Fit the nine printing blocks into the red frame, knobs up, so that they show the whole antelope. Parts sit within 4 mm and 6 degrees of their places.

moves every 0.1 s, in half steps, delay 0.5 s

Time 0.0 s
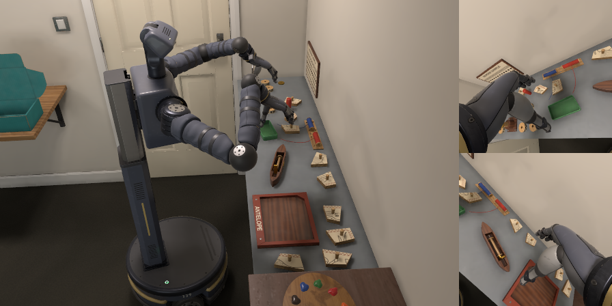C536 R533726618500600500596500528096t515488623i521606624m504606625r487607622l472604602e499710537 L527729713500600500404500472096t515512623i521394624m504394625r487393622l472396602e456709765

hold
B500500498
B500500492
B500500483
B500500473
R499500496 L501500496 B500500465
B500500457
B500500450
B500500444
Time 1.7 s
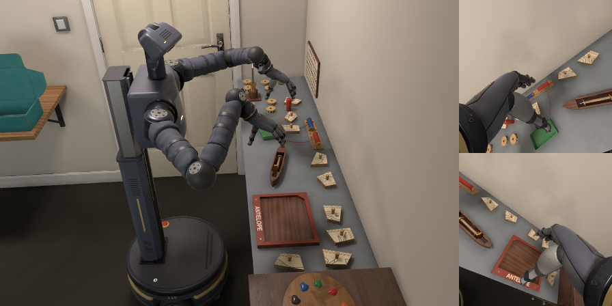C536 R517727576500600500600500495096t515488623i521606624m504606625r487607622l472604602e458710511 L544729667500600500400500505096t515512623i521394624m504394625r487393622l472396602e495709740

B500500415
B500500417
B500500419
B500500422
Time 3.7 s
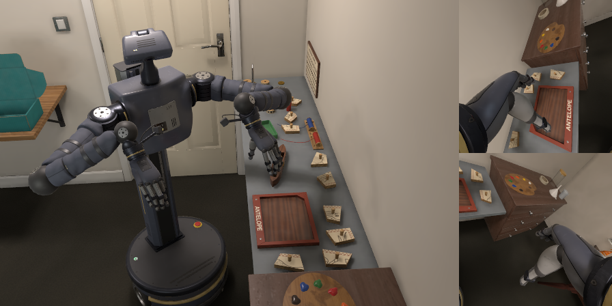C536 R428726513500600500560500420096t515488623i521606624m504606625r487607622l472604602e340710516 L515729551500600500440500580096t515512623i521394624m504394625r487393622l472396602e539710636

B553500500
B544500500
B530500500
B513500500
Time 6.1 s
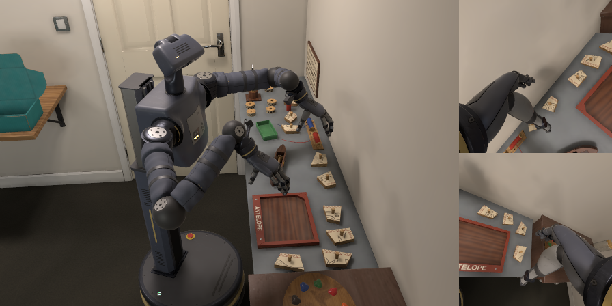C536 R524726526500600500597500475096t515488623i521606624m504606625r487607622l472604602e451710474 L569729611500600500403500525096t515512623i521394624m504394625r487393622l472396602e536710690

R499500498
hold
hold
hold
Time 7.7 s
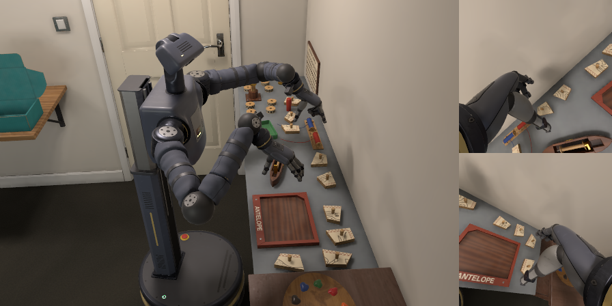C536 R531727535500600500599500483096t515488623i521606624m504606625r487607622l472604602e465710477 L568729623500600500401500517072t515512623i515395624m506456578r490460574l478463572e527710701

Ri498500500m500485500r500492501l500499501 Ll500499499
Ri496500500m500453485r500462496l502480507
Ri495500500m501445465r502437471l505448498
Rm502458453r502446450l507438471
Ri498500500m502482464r502473451l505459452
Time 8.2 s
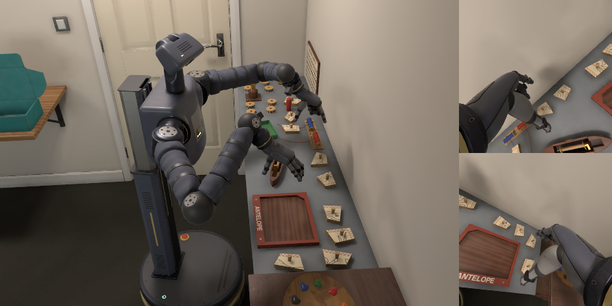C536 R531727535500600500599500483096t515488623i521606624m504605625r487607622l472604602e465710477 L568729623500600500401500517071t515512623i515395624m506457575r490460567l478461560e527710701

Rr501495473l502486464
Rl500500482
Rr500501497
Rl500501497
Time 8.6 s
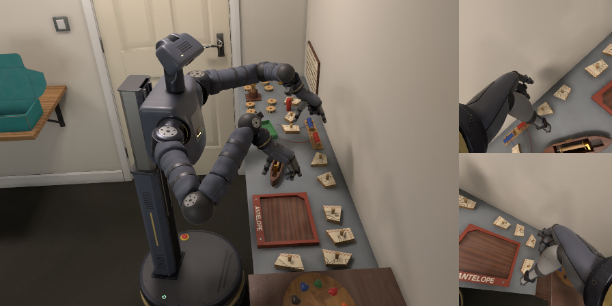C536 R531727535500600500599500483072t515488623i516604624m505546585r489541584l478543589e465710477 L568729623500600500401500517071t515512623i515395624m506457575r490460567l478461560e527710701

Rl501500498
hold
hold
hold
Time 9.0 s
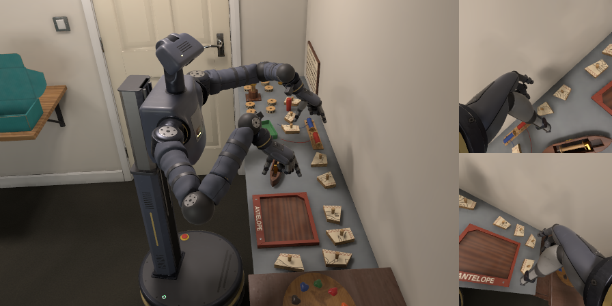C536 R531726535500600500599500483071t515488623i516605624m506543575r490540567l478539561e465710477 L568729623500600500401500517071t515512623i515395624m506457575r490460567l478461560e527710701

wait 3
R508510494t500502500i500499500 L499506510500498500500t500498500i500504501
R520522487t500510501i500491501 L497514526500496500500t500490502i500516502
R538542473t500513501i500488501 L497526551500494500500t500487501i500517501
R554562461t500515501i500484501 L495536571500492500500t500485501i500513501
R567576452t500513500i500486500 L496546590500488500500t500489500i500511500
R572582447t500513500i500487500 L495552602500486500500t500489500i500512500
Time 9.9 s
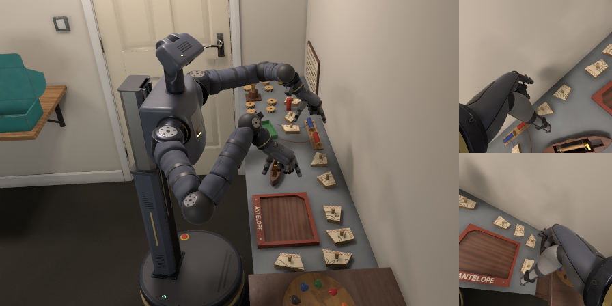C536 R532727534500600500599500483071t515488623i516605624m506543575r490540566l479539559e465711477 L568729623500600500401500516070t515512623i515396624m506457575r490460567l478461560e527710702

R575588446t500514500i500487500 L494554606500486500500t500488500i500510500
R577588446t500513500i500487500 L492554606500486500500t500489500i500512500
R577588446501498498500t500510500i500488500 L492554606500486500500t500490500i500510500e417498571
R577588444t500509500i500496500 L494556606500486500500t500491500i500506500e414488566
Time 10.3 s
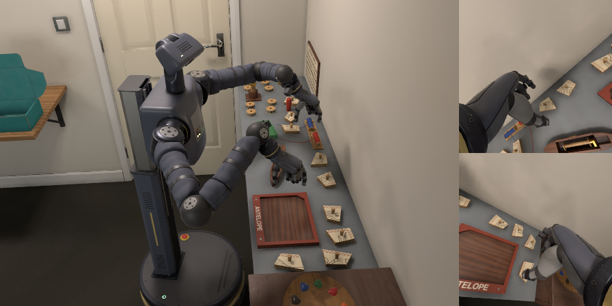C536 R541737528500600500599501483048t515503624i516590625m506543575r490540566l479539559e463716477 L567735635500600500401500511047t515497625i515413626m506457575r490460567l478461560e519714714

R575588446t500501500i500496500 L494556606500486500500t500494500
R572586449498500499500t500503500i499498500 L494554606500484500500t500498499i500507499m500500499r500500499l500500499
R561578457t500501500i500498500e534524526 L494554606500484500500t500498500i500502500m500499500
R548568467499500498500t500506499i500494499m500500498r500500498l500501499e527518522 L494554606500486500500t500498499i500503499
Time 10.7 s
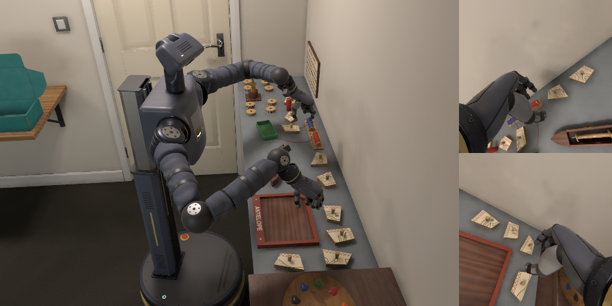C536 R559758515499600501599501484022t515520624i516571625m506543575r490540566l479539559e465722479 L566748660500600500400500500024t515483625i515429626m506457575r490460567l478461560e502716730

R528550483t500501500i500498500m500500499r501500500l500501500 L492554606500486500500t500493499i500505499m500500499r500499499l501500499
R507534496t500505499i500495499m500500499r500500499l500500499 L492554606500486500500t500499500i500500499m500501500r500500501l501500500
R500516500t500499500i500502500m500500501r500500501l500500501 L493556604500486500500t500497500i500503500m500500499r500500499
L494556598500486500500t500501501i500496501m500500501r500500501
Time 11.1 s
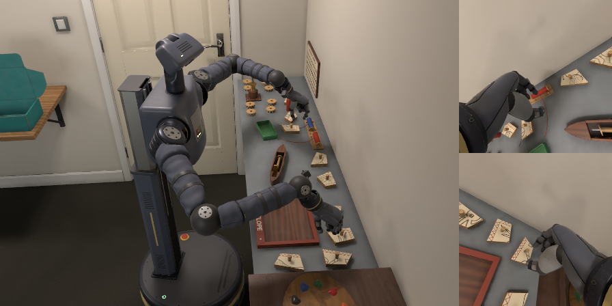C536 R572774506499600500599501485017t515524624i515568625m506543575r490540566l479539559e473729484 L565758680500600500401500490017t515477624i515434625m506457574r490460566l478461560e485712740

L496552578502490501500
L497546557502492501500
L498538531
L497526510
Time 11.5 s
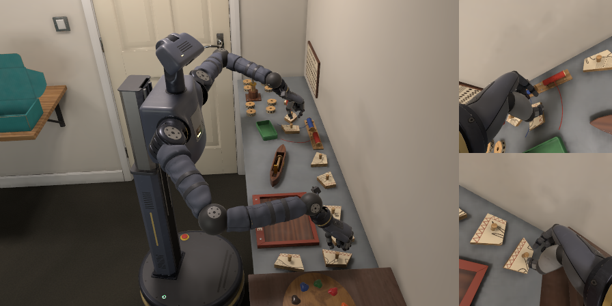C536 R577784502499600500599500485011t515528624i516564625m506543573r490540565l479539559e475731486 L564770702500600499402500480012t515473624i516436624m506457574r490460566l479461559e473707745

L498514499
hold
hold
hold
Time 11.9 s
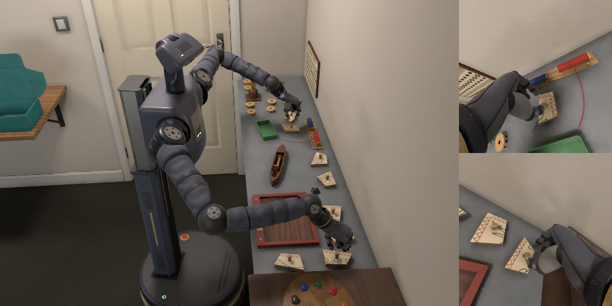C536 R577784502500600500599500484014t515526624i516567625m506543574r490540566l478539560e475731486 L563782718500600500404500473014t515474625i516433625m506457574r490460566l479461559e471706745

R502514501 L500514500
R502528501t500502500i499498500 L499528502t500498500i500501500
R501536502t500503500i500498500 L499536502t500493499i500505499m500500499r500500499l500500499
R501534502i500499500 L502534501t500496500i500503500m500500499r499500500l500500501
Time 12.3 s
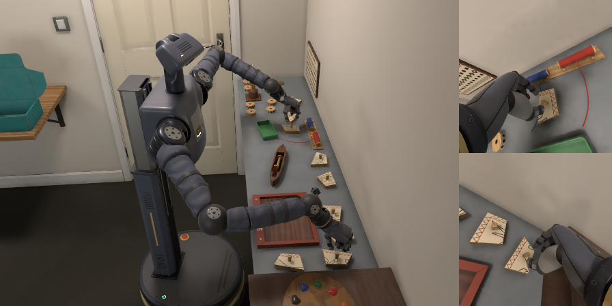C536 R577784502500600500599500484014t515526624i516567625m506543574r490540566l478539560e475731486 L562784718500600500404500473014t515474625i516433625m506457575r490460566l479461559e471706745

R500528500t500501500i500499500 L500528500t500496499i500503499r500500499l500499500
R500520500t500503499i500497499m500500499r500500499l501500499 L498520499t500494498i500506498m500500498r500500498l500500498
R500510500t500502500i500499500m500501500r500499500l501500500 L500512500t500501500i499500500m500500501r501500500l501500500
R500506500t500503501i500497501r500499500 L500506500t500498500i500502500m500499500l500501500
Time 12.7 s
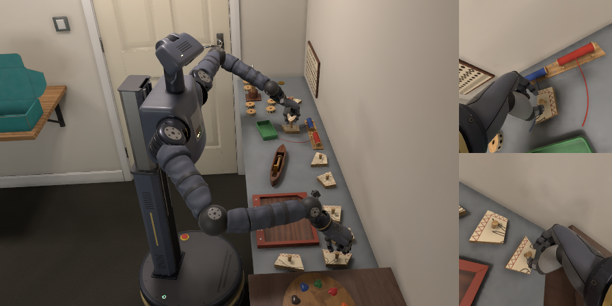C536 R577788502500600500599500484012t515528624i515566625m506543574r490540566l478539560e475733487 L562788718500600500404500473011t515472624i516435625m506457574r490460566l479461559e472708745

Rm500500501r500500501 Lt501495499i501505499m500500498r500499498l500500498
Rt500503500i500496500 Lt501490497i502509497r500500497l500500497
Rt500505500i501494500 Lt499503501i499496501m500500502r499500501l500500501
Rt500505500i501494500 Lt499500500i499499500m500500502
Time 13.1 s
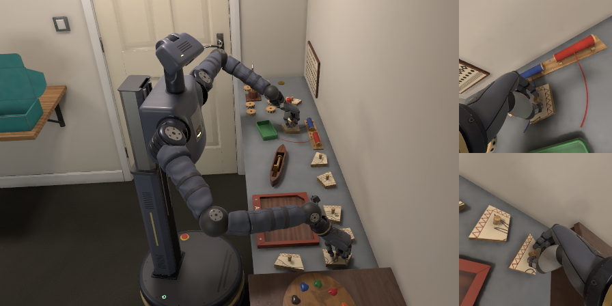C536 R577793503500600500599500485008t515530624i516564625m506543574r490540566l479539559e475735488 L563793718500600500404500473003t515466623i516439624m506457573r490460565l479461558e474709744

Rt499500500i501495500 Lt500496499i500504499m500500499r500499500l500499500
Ri500495500 Lt501491497i502509497m500500497r500500497l501499497
Rt500506498i500495498m500500499r500500499 Li501508498m500500497r500500497
Rt501512497i501492497m500500497r500500497l500500498 Lm500500497r500500497l501499498
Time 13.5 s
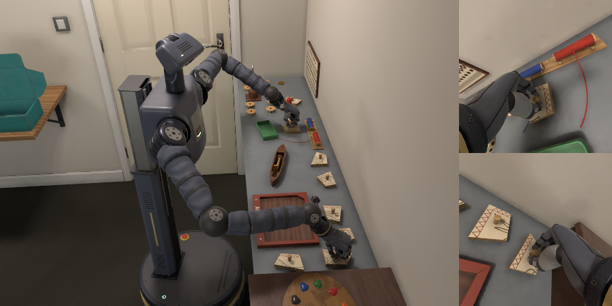C536 R577793503500600500599500484003t515534625i516560626m506543575r490540567l479539560e475735488 L562793718500600500404500473003t515466624i516439625m506457573r490460564l479461558e474709744

Rt502516495i502490495 Lm500500497r500500497l500500498
Rt502514496i502489496m500500497r500500497l501500497 L500496500m500500497l500500498
Ri502488496m500500497r500500497 L500486500t500492498i501507498m500500497r500500497l500500498
Rm500500497r500500497l501500498 L501468498m500500497l500499498
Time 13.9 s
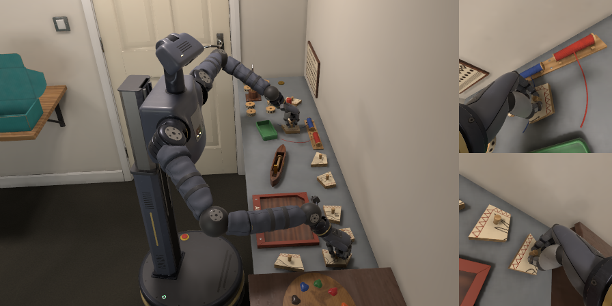C536 R577793502500600500599500484001t515533625i516557626m506543574r490540566l479539560e475735488 L562793718500600500404500473000t515464623i516441624m507456570r490460562l479460556e474709744

Rt501512496m500500497r500500497l500500498 L498440485500504500500
L491422464500508500500t501492498i501508497m500500497r500499498l500499498
Rm500500497r500500497l500500498 L483428431498516499500
L478452399498524499500
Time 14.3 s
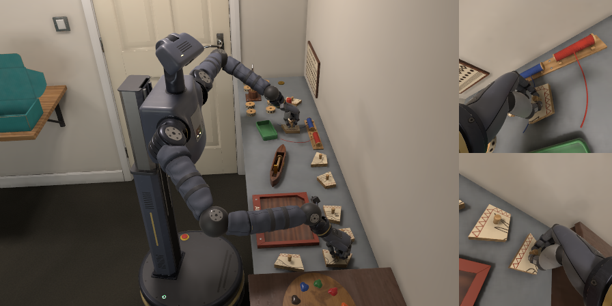C536 R577793503500600500599500484000t515535624i516557626m507544570r490540562l479540556e475735488 L563791718500600500404500473000t515464623i516441624m507456567r490460559l479460553e474709745

Rm500500497r500501497l500501498 L476476382500530500500m500499499r499499499
R500500500 L476494375500530500500
Rm500500497l500501498 L474500373498530499500
L474500373498530499500
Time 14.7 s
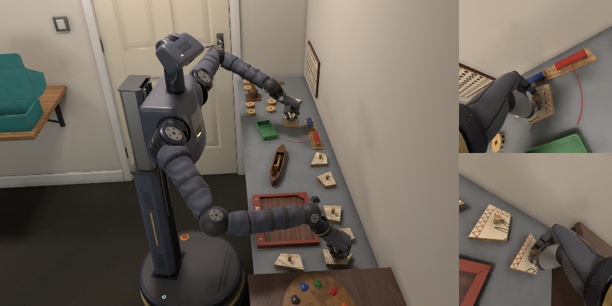C536 R577793503500600500599500484000t515535624i516557626m507544567r490540560l479540554e475735488 L561779711500600500402500479000t515464623i516441624m507456564r490459557l478459552e470705745

Rm500501498r499501499l500501499 L472500374498530499500e558534476
L472500374498530501500e567538466
L474498375500530500500e571544461
Rr500502499 L474502375500532500500
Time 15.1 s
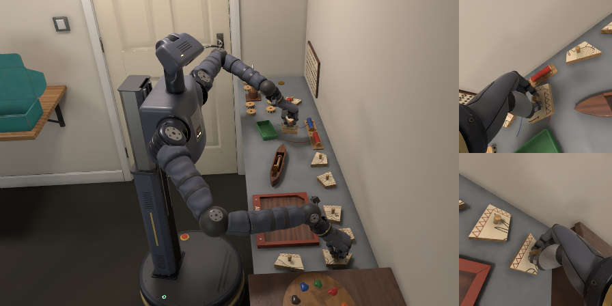C536 R577793502500600500599500484000t515535624i516557626m507544564r490540557l479541552e475735488 L556776685501600499400501500000t515464623i516441624m507455563r490458556l478459551e477710744

L474500375498530499500
L472500374498530499500
L474500375498530499500e577540423
L474500375498530499500
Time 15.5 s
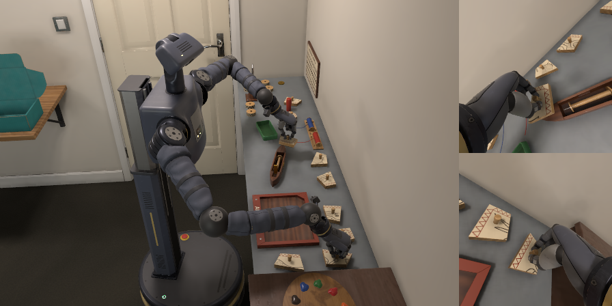C536 R577793502500600500599500484001t515535624i516557626m507545562r490541556l478542551e475735488 L550775658500600499402501522000t515464623i516441624m507455563r490458556l478459551e490719737

L474498375498530499500
L474498375499530498500
L474500375499530498500
L474500375498530499500e548520391
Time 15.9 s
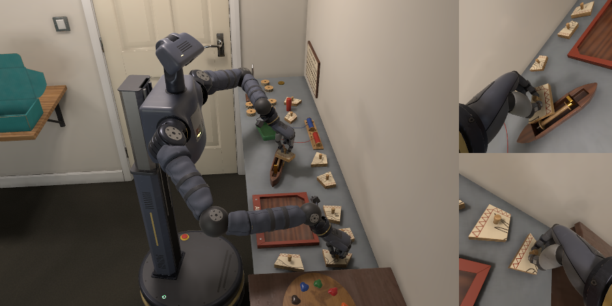C536 R577793503500600500599500484001t515535624i516557626m507545562r490543556l478542551e475735488 L543776628501600498411501546000t515464623i516441624m507455563r490458556l478459551e506729723

L474498375498530499500e544508390
L474498375499530498500e536504390
L471500376499530498500e526504387
L472500374498530499500e518502389
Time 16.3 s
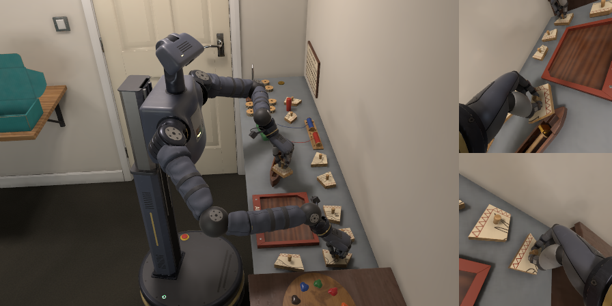C536 R577793502500600500599500484001t515535624i516557626m507545562r490543556l478542551e475735488 L538776604501600497422503562000t515464623i516441624m507455563r490458556l478459551e520737702

L474498375498530499500e511496389
L474498375499530498500
L473506377499530498500
L476514384499528498500e488492397
